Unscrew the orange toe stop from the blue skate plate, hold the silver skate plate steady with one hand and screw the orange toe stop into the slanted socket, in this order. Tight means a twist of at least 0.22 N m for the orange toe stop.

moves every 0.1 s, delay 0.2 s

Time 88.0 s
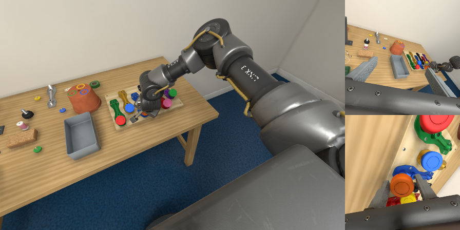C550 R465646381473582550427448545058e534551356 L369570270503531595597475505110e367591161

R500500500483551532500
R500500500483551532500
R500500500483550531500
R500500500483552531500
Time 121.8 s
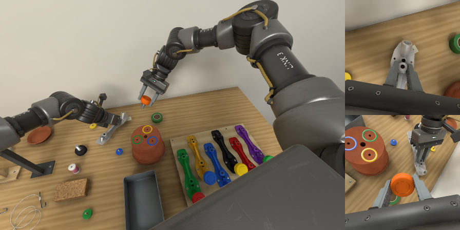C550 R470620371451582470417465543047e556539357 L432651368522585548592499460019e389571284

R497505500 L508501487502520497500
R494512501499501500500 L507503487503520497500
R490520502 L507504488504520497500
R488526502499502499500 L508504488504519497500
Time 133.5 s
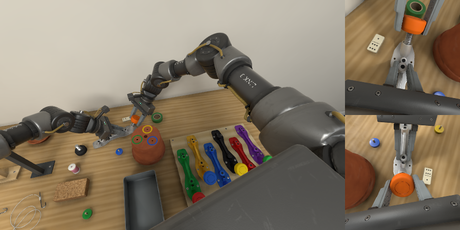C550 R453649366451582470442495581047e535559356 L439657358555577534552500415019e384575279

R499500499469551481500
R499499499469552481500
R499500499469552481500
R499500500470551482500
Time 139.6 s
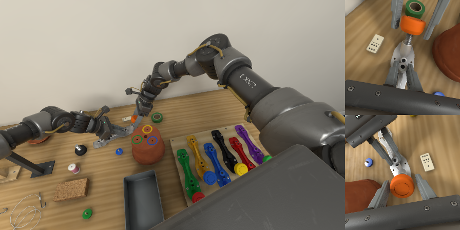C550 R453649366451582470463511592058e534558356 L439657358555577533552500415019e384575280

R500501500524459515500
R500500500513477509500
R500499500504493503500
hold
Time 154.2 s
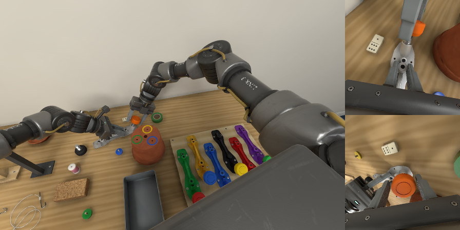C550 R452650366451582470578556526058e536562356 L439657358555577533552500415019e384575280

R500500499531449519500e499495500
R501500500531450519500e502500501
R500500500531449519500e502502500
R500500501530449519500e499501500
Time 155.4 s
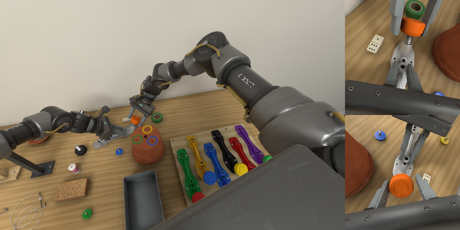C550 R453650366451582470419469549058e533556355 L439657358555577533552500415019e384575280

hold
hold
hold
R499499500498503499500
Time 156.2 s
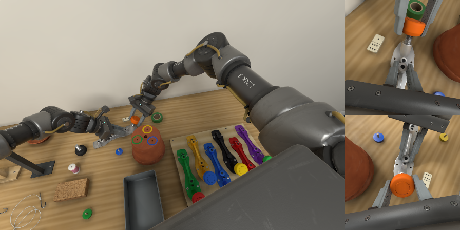C550 R453650366451582470430483569047e534557355 L439657358555577534552500415019e384575280

R500500500469552481500
R500500499470551482500
R500499500470551482500
R499499500469551482500
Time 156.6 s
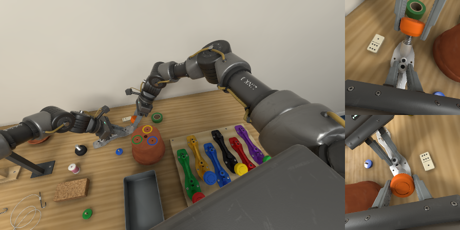C550 R453650366451582470483524595047e536562356 L439657358555577534552500415019e384575280

R499500500469551481500
R499499499469552481500
R499499499469552482500
R499499499470551482500
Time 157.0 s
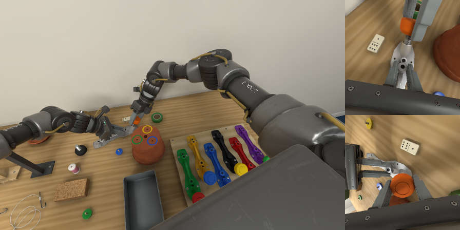C550 R453650366451582470559556558047e537569355 L439657358555577533552500415019e384575280

R499499499469551482500
R499499499469551482500
R499500499469551482500
R499499500470551482500
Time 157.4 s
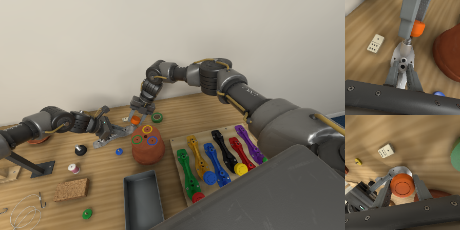C550 R453650366451582471587546483047e537575354 L439657358555577533552500415019e384575280

R499499499469552482500
R499499499469551482500
R498499499470551482500
R498499499469551482500
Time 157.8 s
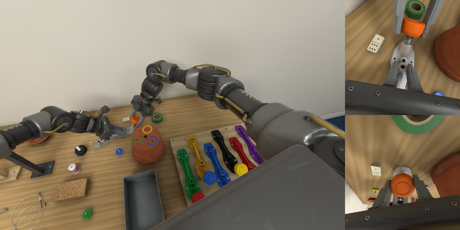C550 R453650366451582471565511425047e536579352 L439657358555577533552500415019e384575280

R499499499469551482500e498505498
R499500499470551482500e500501500
R499499500470551482500e501498501
R499499500469551482500e500499500
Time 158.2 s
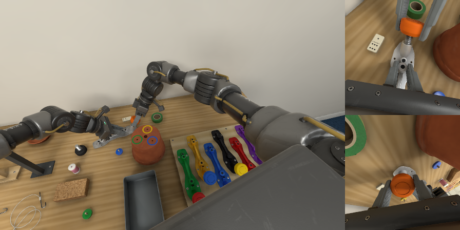C550 R453650366452582470492462408047e534582351 L439657358554577533552500415019e384575280

R499499500470551482500e499500501
R499499500470551482500e500500501
R499500500470551482500
R499500500472548483500
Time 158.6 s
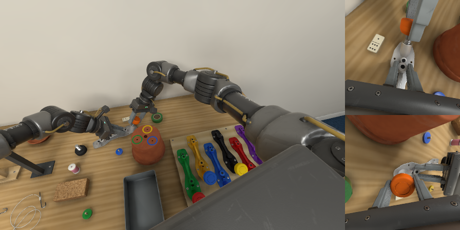C550 R453650366451582470430443457047e534582351 L439657358555577534552500415019e384575280

R499500500481533488500
hold
hold
R499500499500500500500
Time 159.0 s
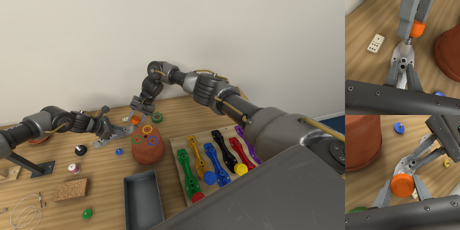C550 R453650366451582470413452509047e533584350 L439657358554577534552500415019e384575280

hold
hold
R499500500501500500511
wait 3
R501500499500499500500
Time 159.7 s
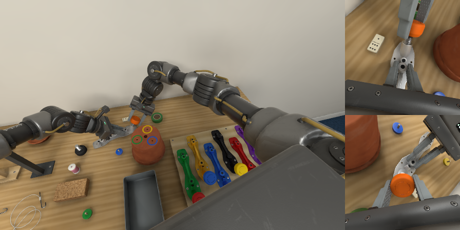C550 R452650366451582470413452510056e533584350 L439657358554577533552500415019e384575280

hold
R501500500506490504500
R500500500517472511500
R500500501526456516500
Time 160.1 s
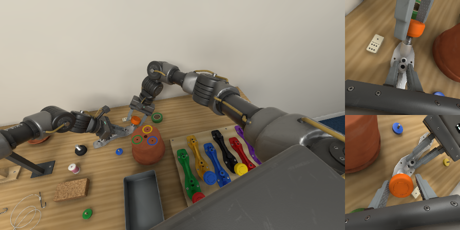C550 R452650366451582470413451508058e533584350 L439657358555577533552500415019e384575280

R500499501530450518500e504486506
R500499500531449519500
R501500499531449519500
R501500500530449518500
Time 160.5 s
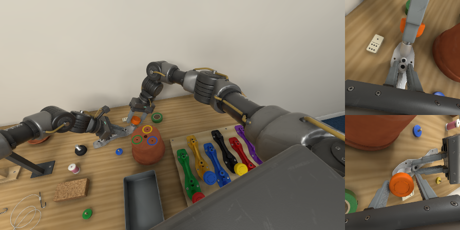C550 R452650366451582470432443455058e534581351 L439657358555577533552500415019e384575280

R500499500530450518500
R499499500531449519500
R500500500531450519500
R501500500531449519500
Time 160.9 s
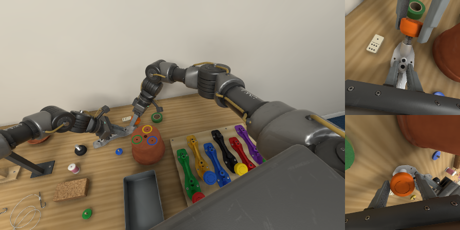C550 R452650366451582470503467406058e536575353 L439657358555577533552500415019e384575280

R500500501530449518500e500483503
R500500500530449518500 Le500497500
R500499500531449519500
R500499500531449519500
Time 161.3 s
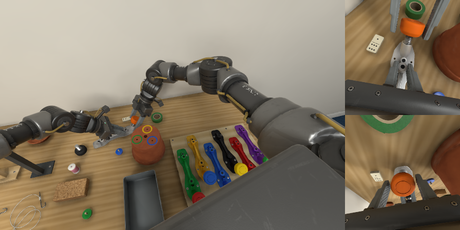C550 R452650366451582470561507421058e537571354 L439657358555577533552500415019e384575280

R501500500531450519500
R500500500531449519500
R500500500531449519500
R500500500530450518500
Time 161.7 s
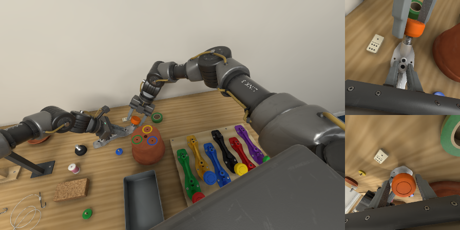C550 R452650366451582470587547486058e536565355 L439657358555577533552500415019e384575280

R500499500530450518500
R500500500530449519500
R500499500531449519500e498493500
R500500500531449519500e500499500
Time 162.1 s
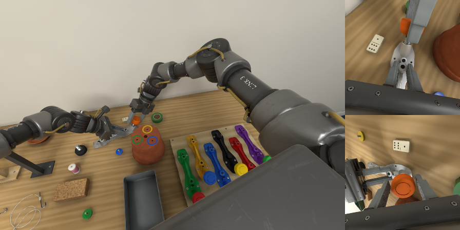C550 R452650366451582470557556561058e535560356 L439657358555577533552500415019e384575280

R500499500531449519500e502501500
R500500500530449518500e499503500
R500500500530450518500
R500500500530449518500e498499499
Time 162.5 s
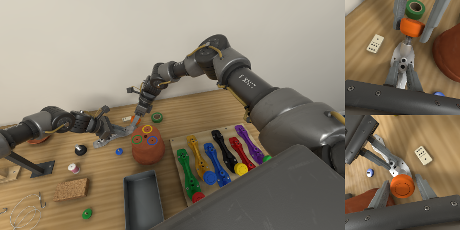C550 R452650366451582470488527595058e534558355 L439657358555577533552500415019e384575280

R500500500530449519500
R500500499524459515500
R500500499514478508500
R500499499
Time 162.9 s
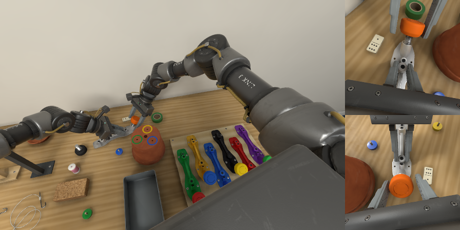C550 R452650366451582470424476560058e533557355 L439657358555577533552500415019e384575280

hold
R501500501499500500485
R500500500
R500500500500500500500
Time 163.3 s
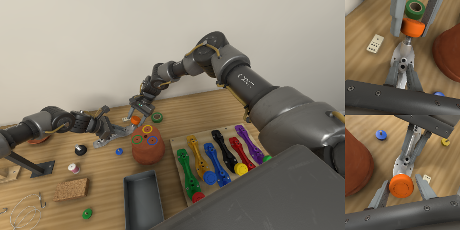C550 R452650366451582470418469549058e533556355 L439657358555577533552500415019e384575280

hold
hold
hold
R499499500494510497500
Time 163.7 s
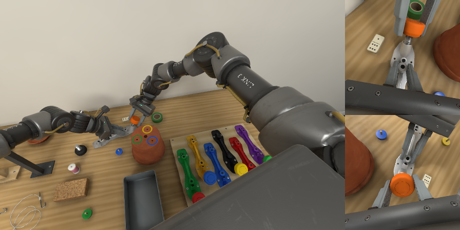C550 R453650366451582470418469549047e533556355 L439657358555577534552500415019e384575280

R499499500483529490500
R499499500474544484500
R499499500470551482500
R499499500470552482500
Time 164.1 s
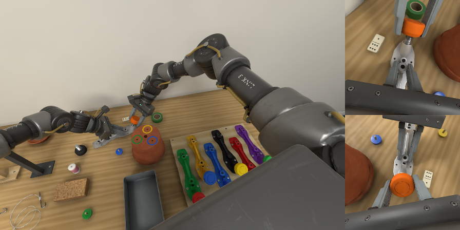C550 R453650366451582470435490576047e534559355 L439657358555577534552500415019e384575280

R499500500470552482500
R499499500470551481500
R499500500469552481500
R499499500469552481500
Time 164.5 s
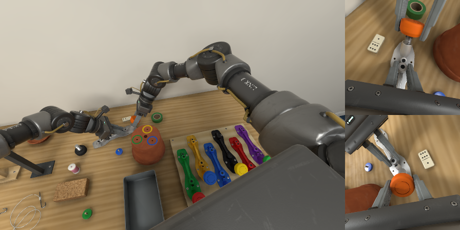C550 R452650366451582470491529595047e536563355 L439657358555577534552500415019e384575280

R500500499469552481500
R500500500470552481500
R500500500469552481500
R499500500469551481500
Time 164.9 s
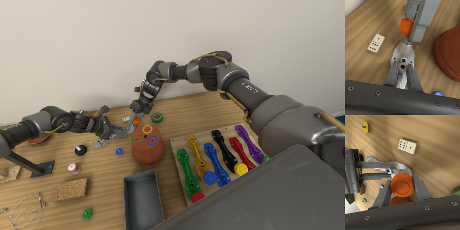C550 R452650366451582470565557550047e537570355 L439657358555577533552500415019e384574280

R499500500469552481500
R499500499470551481500
R500500499469552481500
R500500499469552481500
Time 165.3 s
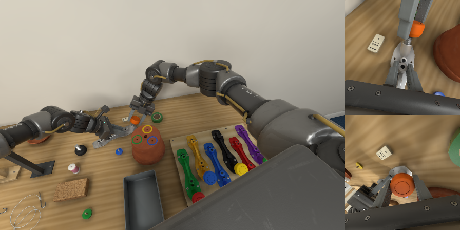C550 R452650366451582470587546484047e536574354 L439657358554577534553500415019e384574280

R500500500469552481500
R499500500469552481500
R499500500469552481500
R499500499469551482500e497506497
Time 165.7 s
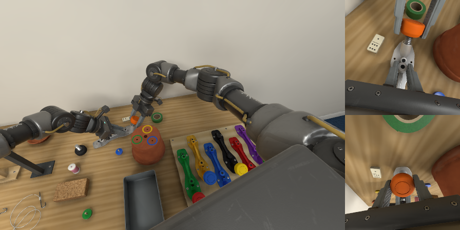C550 R452650366451582471552500414047e535581351 L439657358554577533552500415019e384574280

R499500499469552482500e499502500
R499500499469552482500e501499501
R499500499469551482500
R499500499469551482500e499501499
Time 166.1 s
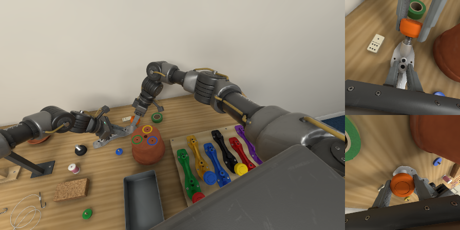C550 R452650366452582470491462408047e534582351 L439657358554577533552500415019e384575280

R499500500469551482500e500499500
R499500500470551482500e501499501
R499500500470551482500
R499500500475542486500
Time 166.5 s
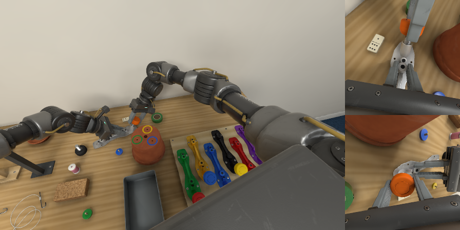C550 R452650366452582470425443466047e533582351 L439657358554577534552500415019e384575280

R499500500486523492500
hold
R499499500500501500500
hold
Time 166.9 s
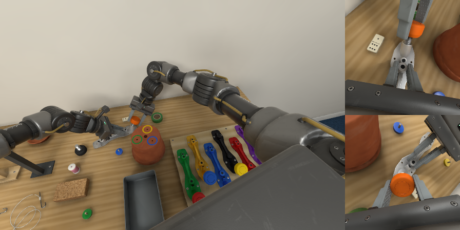C550 R452650366452582470413452509047e533583350 L439657358555577533552500415019e384574280

hold
R499500500500500501511
hold
hold
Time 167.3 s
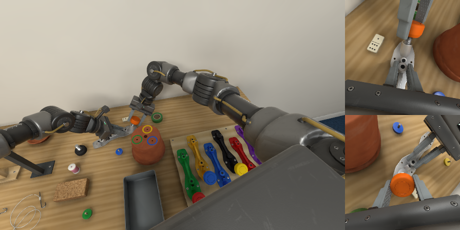C550 R452650366452582470413452509047e533583350 L439657358555577533552500415019e384574280

hold
R501500500502497501500
R501499500512481507500
R500499500523463513500e505489505
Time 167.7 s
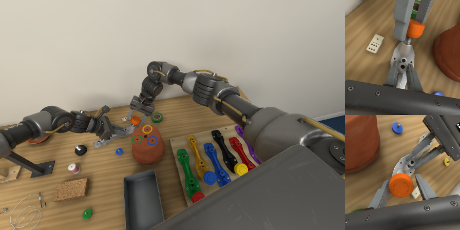C550 R452650366451582470413451509058e533584350 L439657358555577533552500415019e384575280

R500499500529452518500
R500499500530449518500
R501500500531449519500
R500500500531449519500
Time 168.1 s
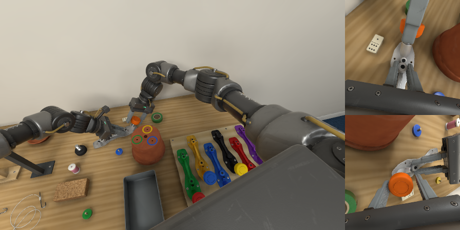C550 R452650366451582470438443446058e535580352 L439657358555577533552500415019e384575280

R501500500530449519500
R500499500530449518500
R500500500531449518500
R500500499531449519500
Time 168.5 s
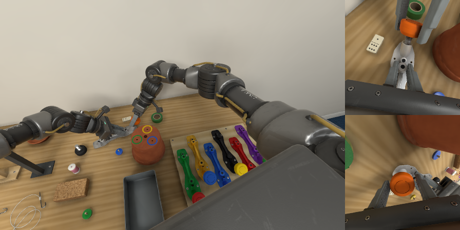C550 R452650366451582470495463407058e536577353 L439657358555577533552500415019e384575280

R500500500531449519500e503483504
R500500500531449519500
R500499500531449519500
R500500500531449519500
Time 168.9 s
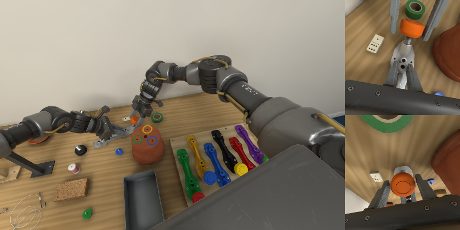C550 R452650366451582470567513427058e536569355 L439657358555577533552500415019e384575280

R501500500530450518500
R500500500531449518500
R500499500530450518500
R500499500530449519500
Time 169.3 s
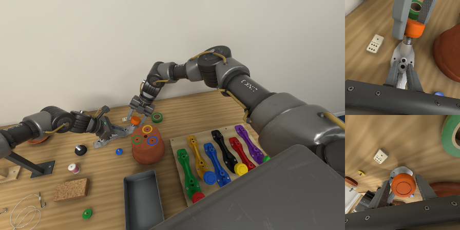C550 R452650366451582470587547487058e536565355 L439657358555577533552500415019e384575280

R500499500530449519500
R500500500531449519500
R500500500531450519500e498494501
R500500500530450519500e500499500
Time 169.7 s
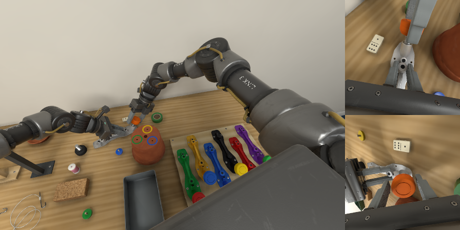C550 R452650366451582470556556561058e534560355 L439657358555577533552500415019e384575280

R500500500530449519500e501501499
R500500500531449519500e499500501
R500500500531449518500e500500499
R500500500531449518500e499501500
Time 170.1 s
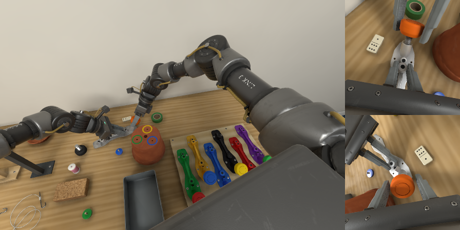C550 R452650366451582470480523595058e534558355 L439657358555577533552500415019e384575280

R500499500530449518500
R500500500528452517500
R500499500519468512500
hold
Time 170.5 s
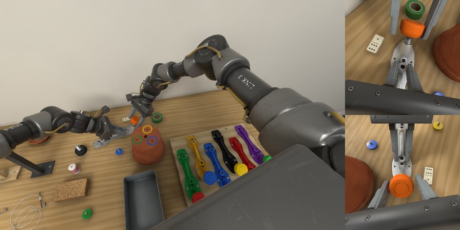C550 R452650366451582470428482567058e533558355 L439657358555577533552500415019e384575280

hold
R501500500500500500485
hold
hold
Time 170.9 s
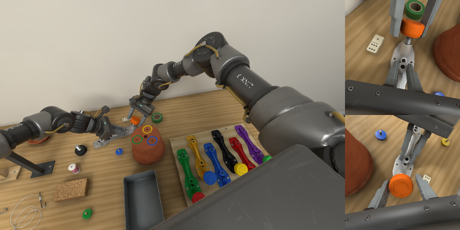C550 R452650366451582470418469549057e532556355 L439657358555577533552500415019e384575280

hold
R499499500498504499500
R499499500489519493500
R499499500478537487500
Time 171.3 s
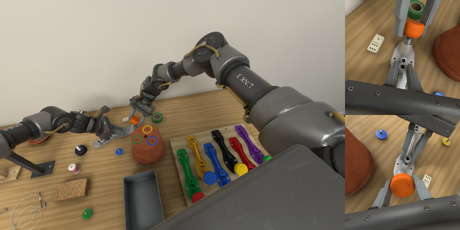C550 R452651366451582470419470550047e532556355 L439657358555577534552500415019e384575280

R499499500471549483500
R499500500470551482500
R499499500469552481500
R499500500469551481500
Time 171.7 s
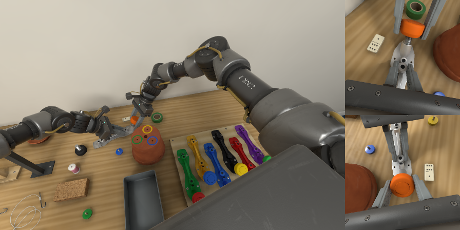C550 R452651366451582470457507590047e534560355 L439657358555577534552500415019e384575280

R499500500469552481500
R499500500470551482500
R500500499470551482500
R500499499469552481500
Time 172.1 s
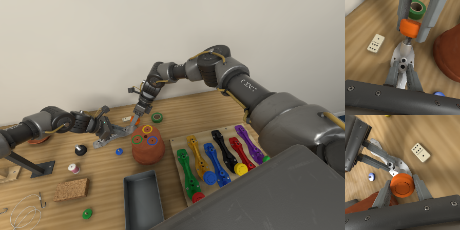C550 R452651366451582470526547584047e536566355 L439657358555577534552500415019e384575280

R499499500469552481500
R499500500469551482500
R499500500469552482500
R499499499470551482500
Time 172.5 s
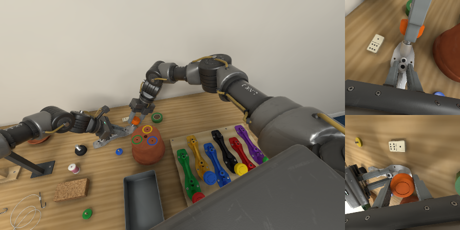C550 R452651366451582470580556523047e536572354 L439657358555577533552500415019e384575280

R499499499469551482500
R499499499469551481500
R499500500469552481500
R499499499469551482500
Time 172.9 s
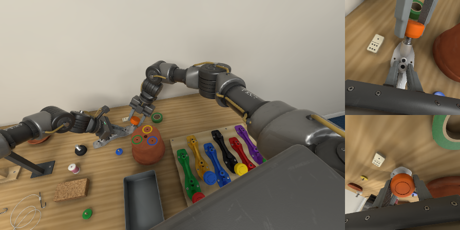C550 R452651366451582470580528447047e536578353 L439657358555577533552500415019e384575280

R499500499469552482500
R499499499469552481500
R499499500469552481500e496505497
R498500500469551482500e498501499
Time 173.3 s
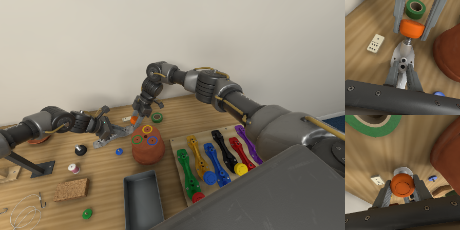C550 R452651366451582470528482406047e534582351 L439657358555577533552500415019e384575280

R498500500469551482500e500499499
R499499499469552481500e499500500
R499499500470551482500e500501500
R499500500470551482500e501500500
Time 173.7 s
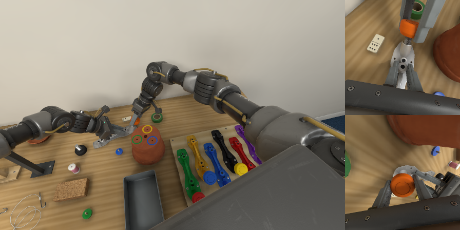C550 R452651366452582470465450420047e533582351 L439657358554577534553500415019e384575280

R499500500470551482500
R499500500471548483500
R499500500481533488500
R499500500491515495500
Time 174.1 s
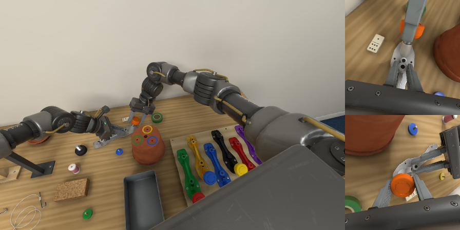C550 R452651366451582470415447494047e533584350 L439657358555577534552500415019e384575280

hold
hold
R499500499500500501511
hold
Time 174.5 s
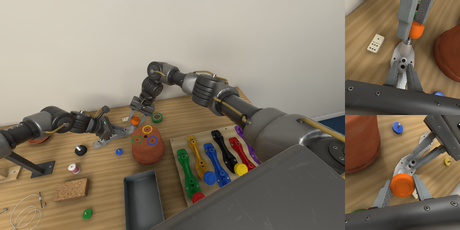C550 R452651366451582470413452510047e532584350 L439657358555577534552500415019e384575280

hold
R500500500501499500500
R500499500502496501500
R500499501512481507500e504490505
